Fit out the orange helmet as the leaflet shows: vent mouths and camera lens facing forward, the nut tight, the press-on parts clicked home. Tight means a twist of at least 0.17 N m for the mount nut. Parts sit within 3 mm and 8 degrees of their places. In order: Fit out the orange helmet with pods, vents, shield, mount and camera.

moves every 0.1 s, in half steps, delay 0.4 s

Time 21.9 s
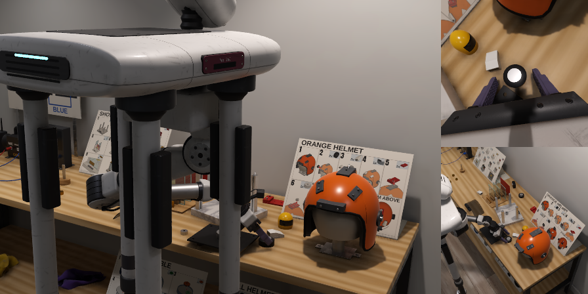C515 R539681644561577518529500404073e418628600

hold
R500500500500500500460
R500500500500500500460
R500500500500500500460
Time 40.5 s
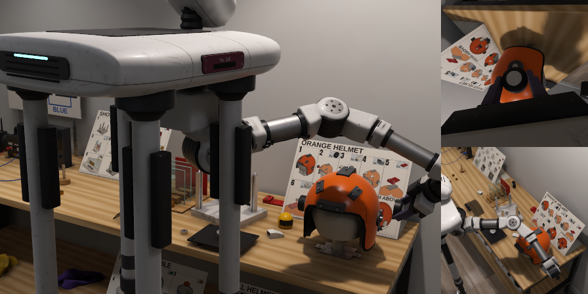C515 R632641608462566565459550424050e575572603

R489524521498502499500
R485512516
R484504511
R487500507
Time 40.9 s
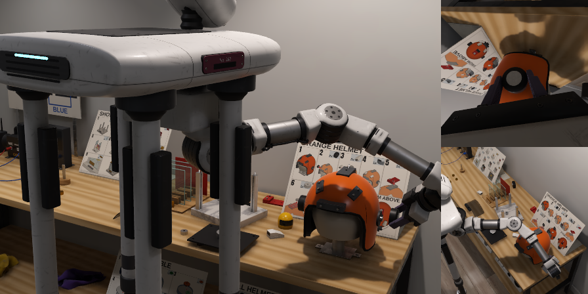C515 R631649614462566565459550424050e575577606

R488500506
R488498506
R488500506
R487500507
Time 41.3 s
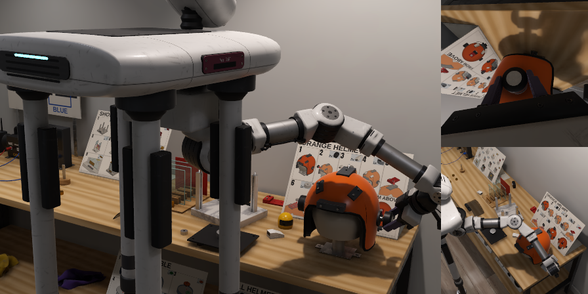C515 R628653617463567565459550424050e573577610

R483500509
R479500511
R473500515
hold
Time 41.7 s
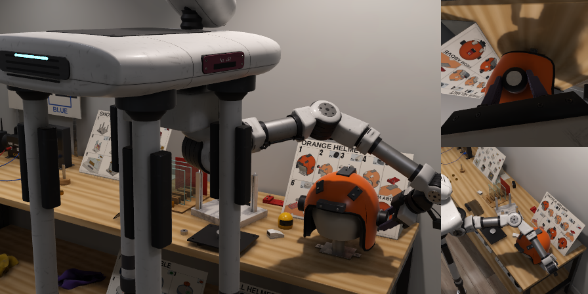C515 R626653619463567564459550424050e571575612

R475500513
hold
hold
R484500508
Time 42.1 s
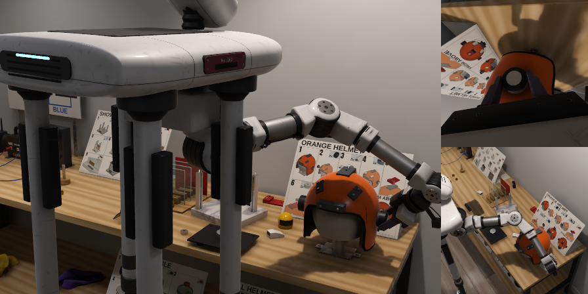C515 R626653619465568564458550424050e570574614

R493498502
R500498500
R503498500
hold
R502498501502498501500
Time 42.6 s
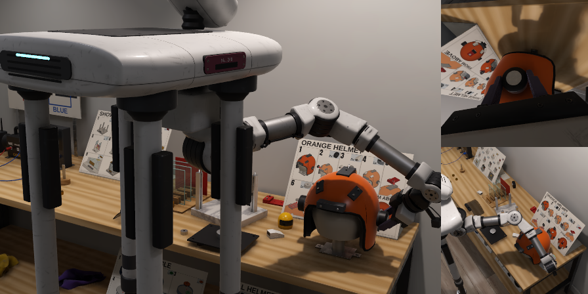C515 R626653619466568564458550424050e570574614

hold
hold
R500498500
R499500502502500501524
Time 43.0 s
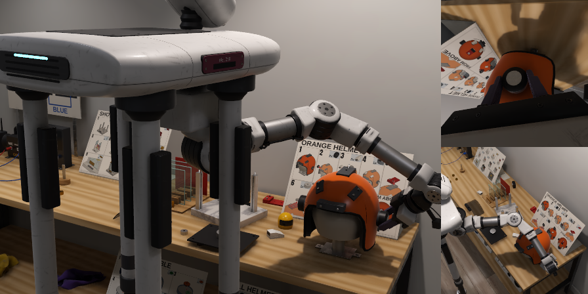C515 R626653619463567564459550424050e571575613

hold
hold
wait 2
R500500500500500500500
hold
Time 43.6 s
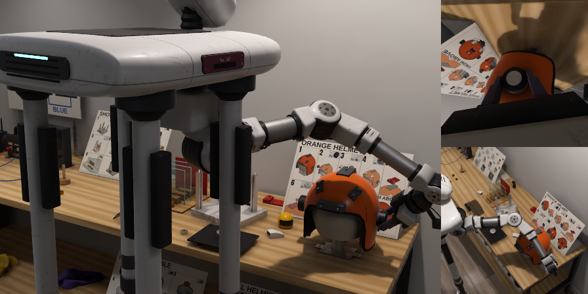C515 R626653619463567564459550424050e571576613

hold
R508486486
R515472474498498499500
R519470469493494490500
R517474475487488480500
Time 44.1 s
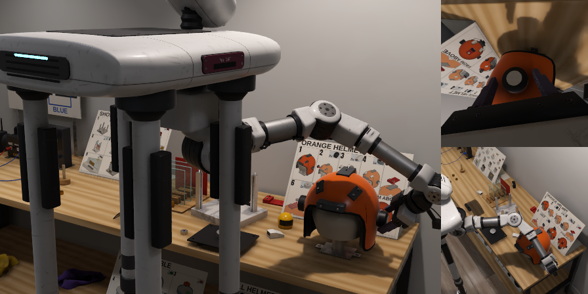C515 R626653619463567565459550424074e571576612

R513470490481484473500
R509464505474482468478
R502448527472480468500
R495432542470478470500
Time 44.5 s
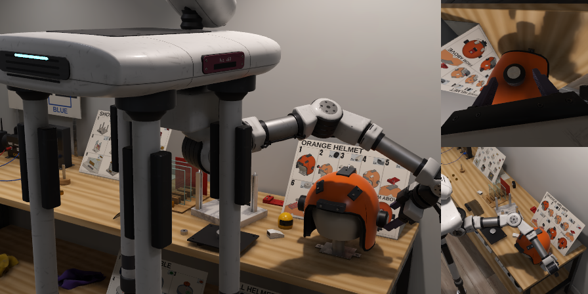C515 R629648614464571561463550421074e572574611

R491420554472474471500
R489414560474470472500
R486416560472468474500
R484418556472466474500
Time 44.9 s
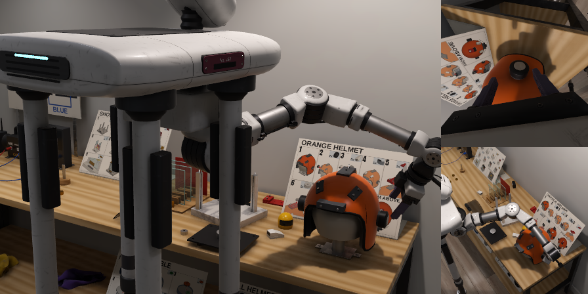C515 R630638616475587542485540409074e564566621

R482424549476468476500
R484432541479472481500e442502539
R486444532483478487500e458512531
R488460526485484491500
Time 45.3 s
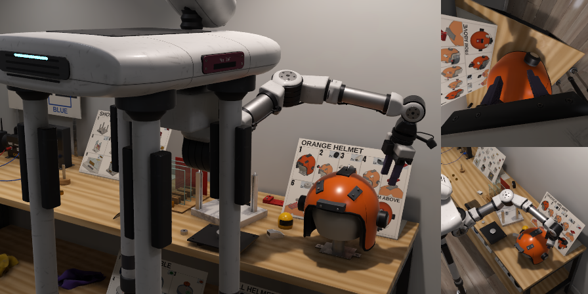C515 R627620629487597519513520403052e548557634

R493478515491492495500
hold
R501500498
hold
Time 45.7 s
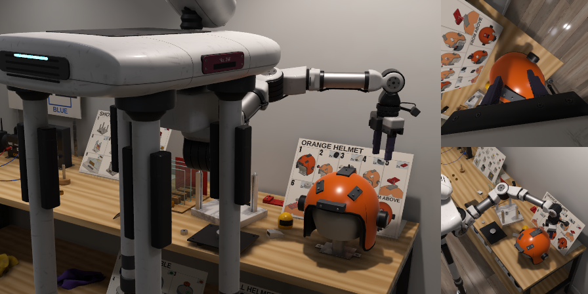C515 R624607637499600502533503406052e535556642

hold
hold
B499501500
B496506500
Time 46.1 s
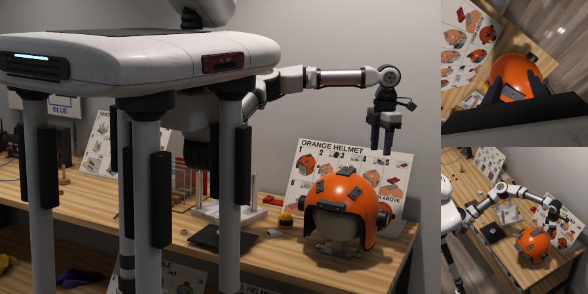C515 R624605638500600500535500406052e533556644

B490512500
B485519500
B480525500
B476530500
B472534500
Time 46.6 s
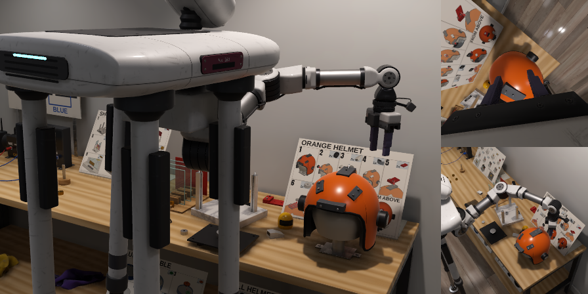C515 R623605638499600500535500406052e532556644

B469537500
B468539500
B467541500
B466542500
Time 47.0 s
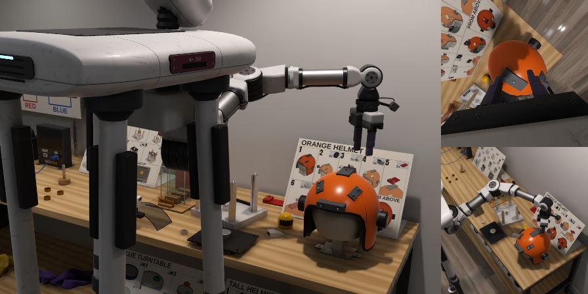C515 R608605637500600500535500406052e520556642

B466541499
B468539499
B471536500
B474533500
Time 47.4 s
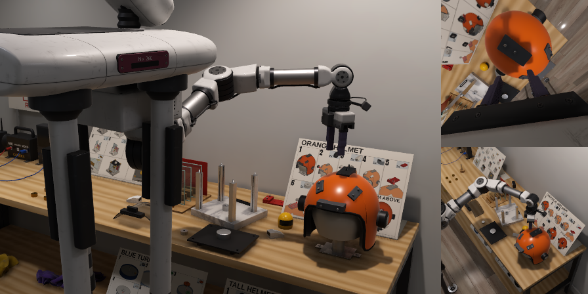C515 R586605635500600500535500406052e498555641

B477528500
B481523500
B485517500
B491511500
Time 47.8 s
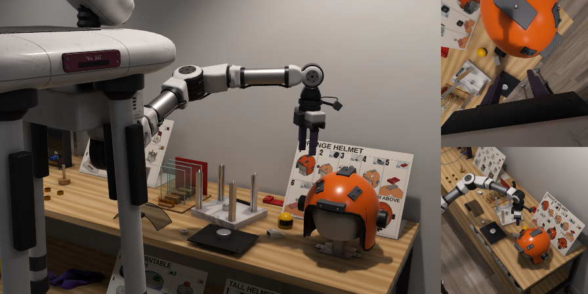C515 R564605633500600500535500406052e476555639

B496505500
hold
hold
hold
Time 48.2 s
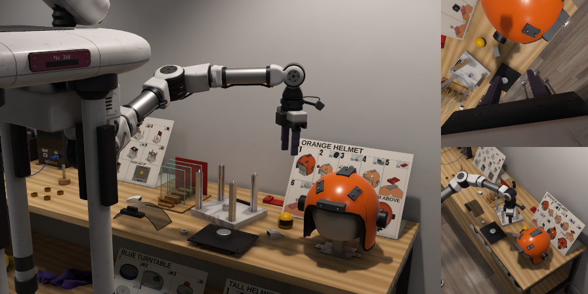C515 R552605631500600500535500406052e463555637

hold
R498518506501500496500
R496538512503500492500
R493556520504500488500
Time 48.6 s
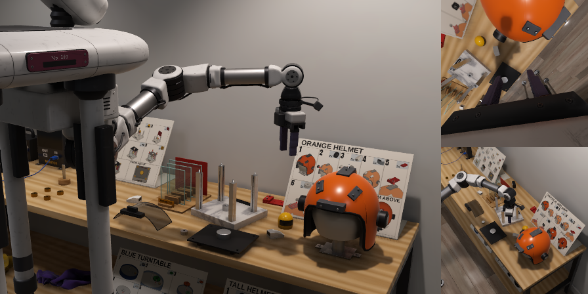C515 R552605631500600500535500406052e462556637

R492568524507500485500
R490584530507500480500
R490594533507500478500
R489600534507500478500
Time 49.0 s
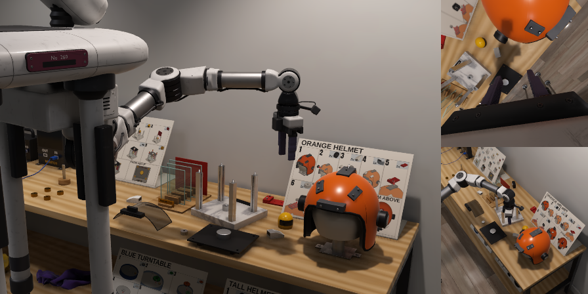C515 R552609633502600501535500406052e459557639

R486602535510500477500
R486604535510500477500
R486604535508500476500
R489600534508500476500
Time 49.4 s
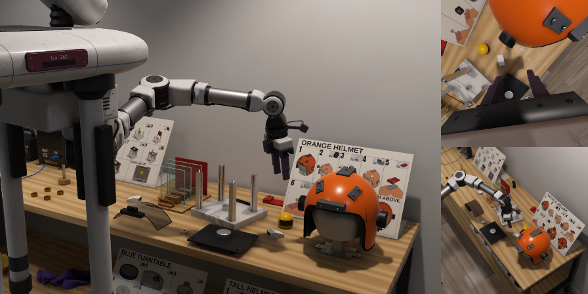C515 R550626639516599506535500406052e450564646

R487596533507500478500
R488586529507500480500
R489574524508500483500
R493558520505500486500
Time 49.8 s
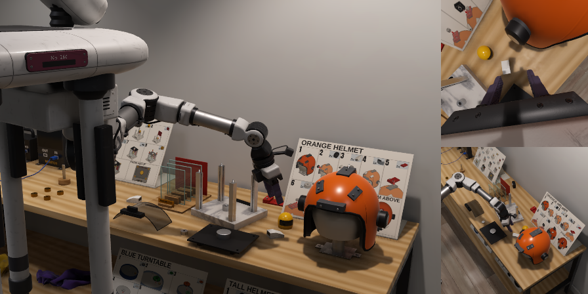C515 R547648647532594512535500406052e440575651

R494544518503498490500
R497524510
R498508503501500498500
hold
